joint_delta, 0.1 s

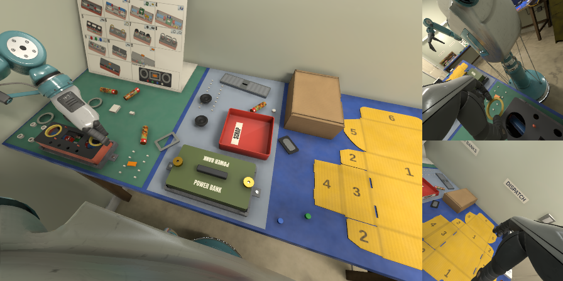R joints -8 75 76 125 95 -112 22, 314 -453 313, 0 0 -100, 100 0 0, 96, tips 15 -12 123, 21 106 124, 4 106 125. L joints 96 93 -97 111 124 -81 -93, 312 389 75, -4 0 -100, 26 97 -1, 24, tips 17 -19 107, 17 -73 108, 6 -45 63. Torso joints 251. Base. Head 18 57. Camera 157 22 470, 52 17 -84, 31 -95 0

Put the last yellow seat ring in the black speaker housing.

L486511498454498481450485t500492498i501508497m500500500 B500500500
